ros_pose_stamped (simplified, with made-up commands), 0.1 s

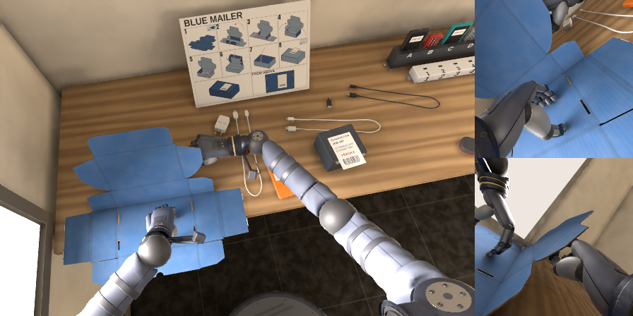R 650 80 880, 17 75 -64, 14 63 77, 0, tips 33 78 95, 29 112 121, 5 40 64, -10 38 59, -22 38 55. L 498 183 817, 0 0 -100, -98 19 0, 52, tips 15 -13 124, 21 -81 126, 4 -80 125, -12 -81 122, -27 -83 109. Base. Camera 189 93 1777, 42 -16 -89, -37 -93 -1
right_pose: {position: {x: 0.6495, y: 0.0796, z: 0.8805}, orientation: {x: 0.103, y: 0.901, z: 0.419, w: 0.049}}
right_gripper: {position: 0.0000}
right_thumb: {thumb_x: 0.0332, thumb_y: 0.0779, thumb_z: 0.0945}
right_index: {index_x: 0.0294, index_y: 0.1119, index_z: 0.1212}
right_middle: {middle_x: 0.0053, middle_y: 0.0400, middle_z: 0.0637}
right_ring: {ring_x: -0.0101, ring_y: 0.0379, ring_z: 0.0588}
right_little: {little_x: -0.0221, little_y: 0.0375, little_z: 0.0550}
left_pose: {position: {x: 0.4978, y: 0.1828, z: 0.8174}, orientation: {x: -0.635, y: 0.772, z: -0.002, w: 0.001}}
left_gripper: {position: 0.0524}
left_thumb: {thumb_x: 0.0151, thumb_y: -0.0128, thumb_z: 0.1244}
left_index: {index_x: 0.0213, index_y: -0.0806, index_z: 0.1255}
left_middle: {middle_x: 0.0040, middle_y: -0.0798, middle_z: 0.1253}
left_ring: {ring_x: -0.0124, ring_y: -0.0809, ring_z: 0.1217}
left_little: {little_x: -0.0275, little_y: -0.0831, little_z: 0.1094}
base: {forward: 0.0000, left: 0.0000, turn_left: 0.000}

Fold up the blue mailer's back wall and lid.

right_pose: {position: {x: 0.6283, y: 0.0804, z: 0.8829}, orientation: {x: 0.086, y: 0.917, z: 0.389, w: 0.038}}
right_thumb: {thumb_x: 0.0333, thumb_y: 0.0781, thumb_z: 0.0948}
right_index: {index_x: 0.0301, index_y: 0.1116, index_z: 0.1213}
right_middle: {middle_x: 0.0053, middle_y: 0.0400, middle_z: 0.0636}
right_ring: {ring_x: -0.0102, ring_y: 0.0379, ring_z: 0.0587}
right_little: {little_x: -0.0214, little_y: 0.0369, little_z: 0.0555}
left_pose: {position: {x: 0.4942, y: 0.1838, z: 0.8087}, orientation: {x: -0.635, y: 0.772, z: 0.013, w: -0.011}}
left_gripper: {position: 0.0608}
left_thumb: {thumb_x: 0.0144, thumb_y: -0.0116, thumb_z: 0.1244}
left_index: {index_x: 0.0213, index_y: -0.0880, index_z: 0.1256}
left_middle: {middle_x: 0.0041, middle_y: -0.0856, middle_z: 0.1264}
left_ring: {ring_x: -0.0124, ring_y: -0.0838, ring_z: 0.1217}
left_little: {little_x: -0.0275, little_y: -0.0850, little_z: 0.1094}
